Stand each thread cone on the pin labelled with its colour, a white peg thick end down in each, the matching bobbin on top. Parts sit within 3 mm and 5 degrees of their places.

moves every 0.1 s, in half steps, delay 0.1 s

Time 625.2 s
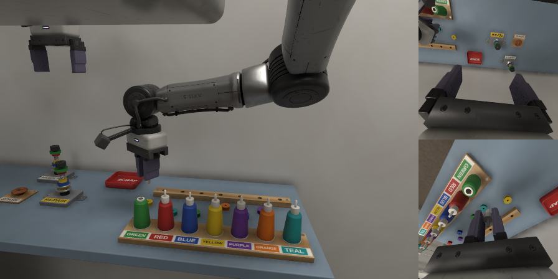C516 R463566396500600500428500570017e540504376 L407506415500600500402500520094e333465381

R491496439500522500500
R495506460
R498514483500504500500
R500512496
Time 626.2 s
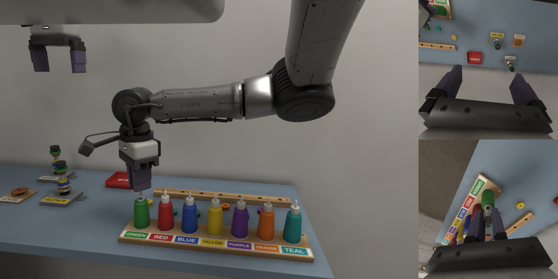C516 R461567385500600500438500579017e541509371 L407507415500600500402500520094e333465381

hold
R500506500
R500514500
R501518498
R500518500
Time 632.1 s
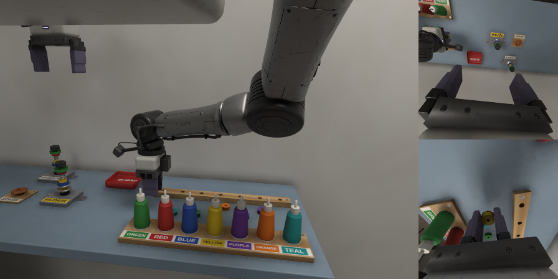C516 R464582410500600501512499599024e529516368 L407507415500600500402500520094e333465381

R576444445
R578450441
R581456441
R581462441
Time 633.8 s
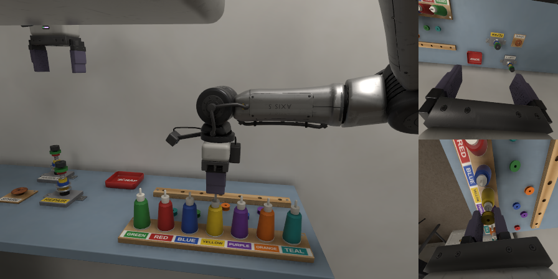C516 R504565380500600500512500599024e579508348 L407506415500600500402500520094e333465381

R498518499
R499516502
R499516502
R500518500
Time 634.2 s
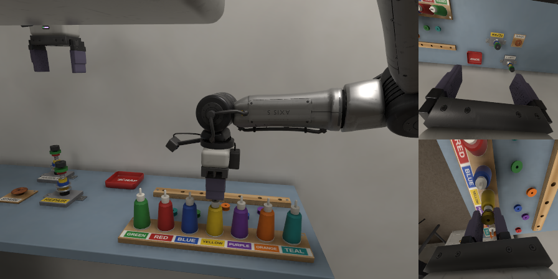C516 R504569380500600500512500599024e578509348 L407506415500600500402500520094e333465381

R500514500
R500508500
R500504500
hold
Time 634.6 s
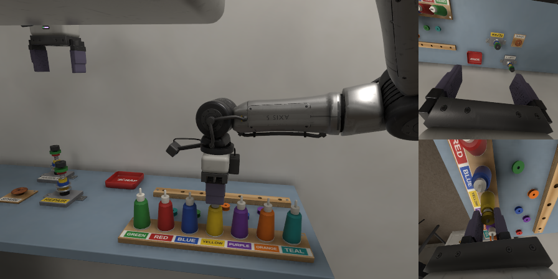C516 R504572380500600500512500599024e577510347 L407506415500600500402500520094e333465381

hold
R500502500500500500510
R500502500500500500509
hold
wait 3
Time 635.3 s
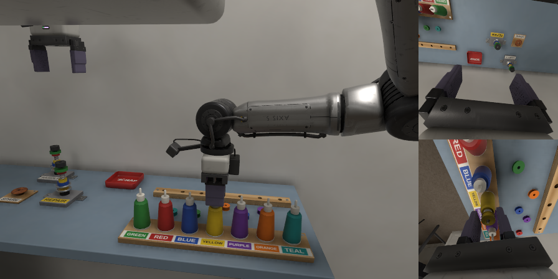C516 R504572380500600500512500599033e577510347 L407507415500600500402500520094e333465381

R500490500
R500476500
R509468508
R525466521
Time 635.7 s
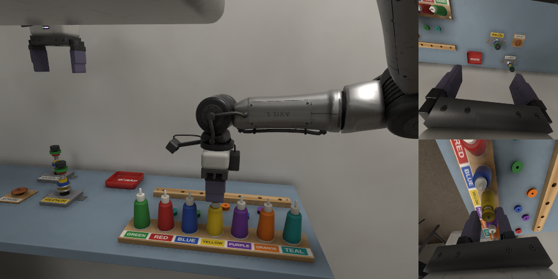C516 R504569380500600500512500599033e578510348 L407506415500600500402500520094e333465381

R543478537
R561502550
R571526557500500500503
R573542561
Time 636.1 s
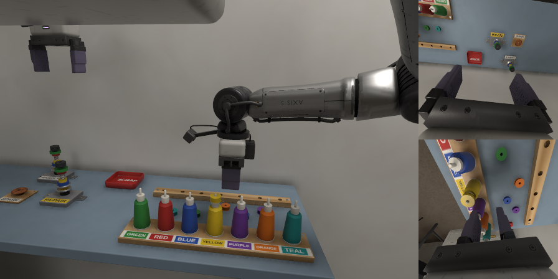C516 R515566389500600500512500599033e582504348 L407506415500600500402500520094e333465381

R570550559
R569554556
R561556550
R551556544
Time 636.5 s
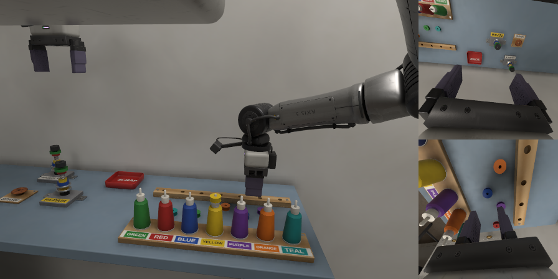C516 R530578401500600500512500599036e584503347 L407506415500600500402500520094e333465381

R536548530
R519536516
R506524506
hold
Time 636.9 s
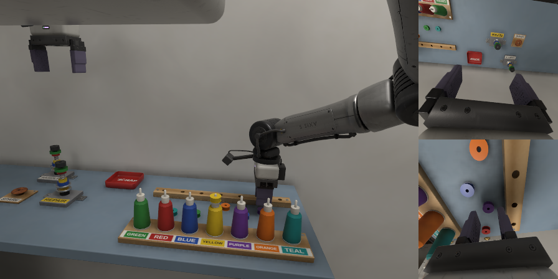C516 R537587407500600500512500599036e581505348 L407506415500600500402500520094e333465381

hold
hold
hold
R500514500
R500526500
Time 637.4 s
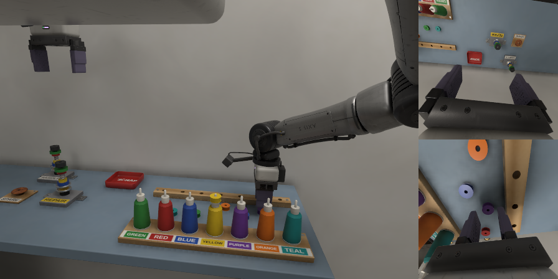C516 R537588407500600500512500599036e581506348 L407506415500600500402500520094e333465381

R498532499
R498528499502502501484
R501518498
R503510499500500500500
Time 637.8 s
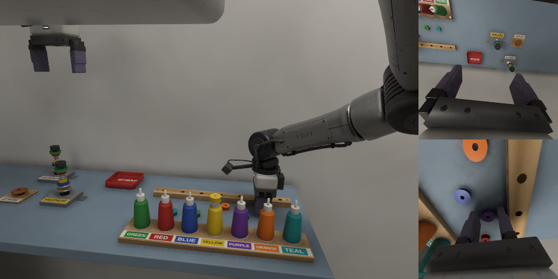C516 R536594407500600500512500599036e578509348 L407506415500600500402500520094e333465381

hold
hold
hold
hold
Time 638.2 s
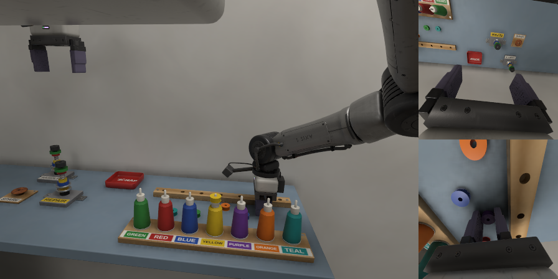C516 R537595407500600500512500599025e578509348 L407506415500600500402500520094e333465381

R499500502500500500493
R499500502500500500504
hold
hold
R499482497
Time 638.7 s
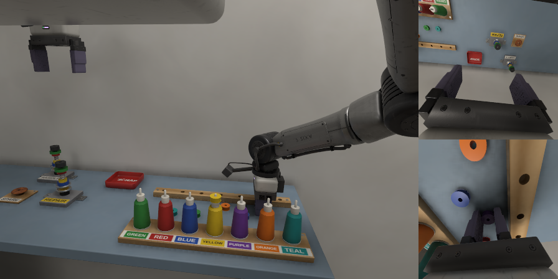C516 R537595407500600500512500599024e578509348 L407507415500600500402500520094e333465381

R497460494
R490436481
R477420464
R465416445
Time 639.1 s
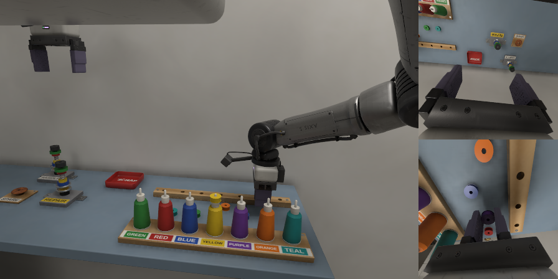C516 R535585404500600501512499599024e582506347 L407506415500600500402500520094e333465381

R458420434
R454430424
R451442421
R454458427
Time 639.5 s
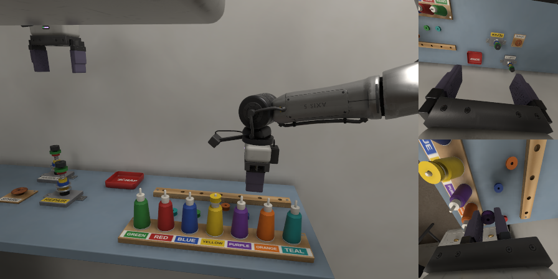C516 R526568390500600501512499599024e589501343 L407507415500600500402500520094e333465381

R462474438
R476494461
R488508481
R494512494
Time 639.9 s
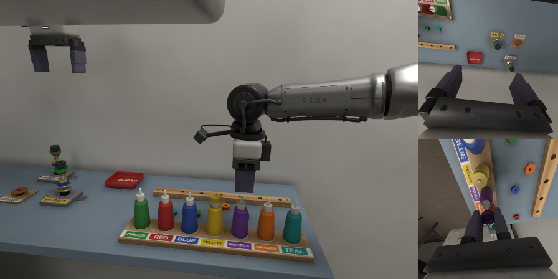C516 R519564379500600501512499599024e589502340 L407507415500600500402500520094e333465381

hold
R500502500
hold
hold
R500508500
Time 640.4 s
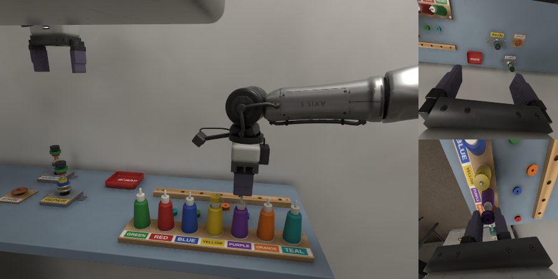C516 R518565378500600500512500599024e589503340 L407506415500600500402500520094e333465381

R501514498
R501518498
R500518500
R500518500
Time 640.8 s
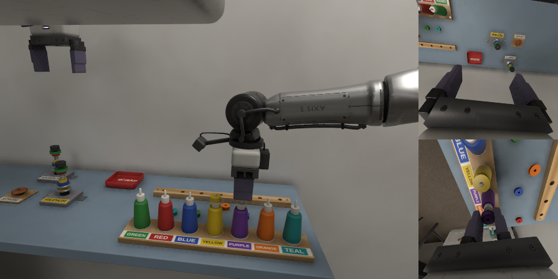C516 R518568378500600500512500599024e588504339 L407507415500600500402500520094e333465381

R500518500
R500514500
R500508500
hold
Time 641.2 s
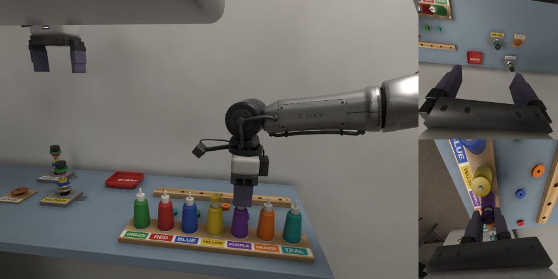C516 R518571378500600500512500599024e588505339 L407507415500600500402500520094e333465381

hold
R500500500500500500510
R500500500500500500508
hold
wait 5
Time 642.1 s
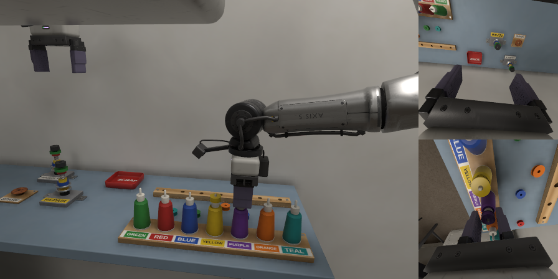C516 R518572378500600500512500599032e588506339 L407507415500600500402500520094e333465381

R500498500
R499486502
R501470505
R504460516
R508462530
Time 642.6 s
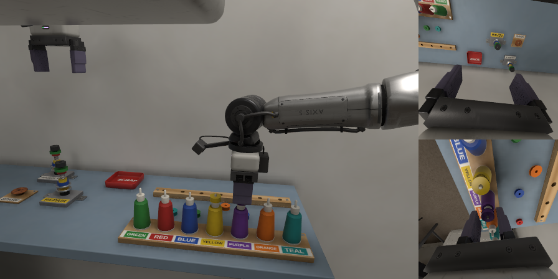C516 R518568379500600501512499599032e588504340 L407506415500600500402500520094e333465381

R513490554
R517524570499500502503
R518554573
R516574565500500500500
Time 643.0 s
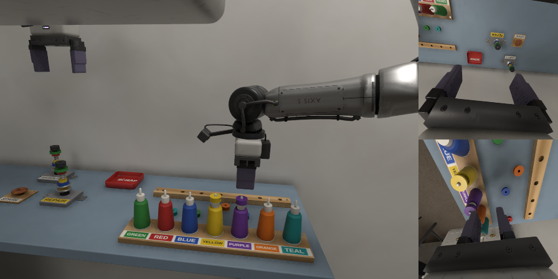C516 R521566389499600500512500599032e587502344 L407507415500600500402500520094e333465381

R511580548
R507576532
R505560515
R502540504
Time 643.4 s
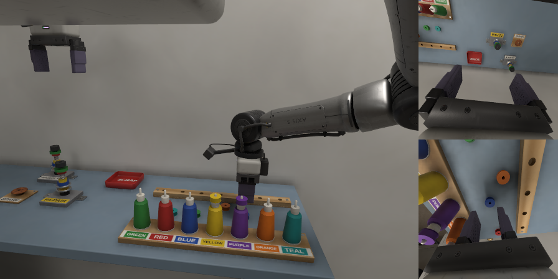C516 R524582400499600500512500599035e580507348 L407506415500600500402500520094e333465381

R500520500
R500506500
hold
hold
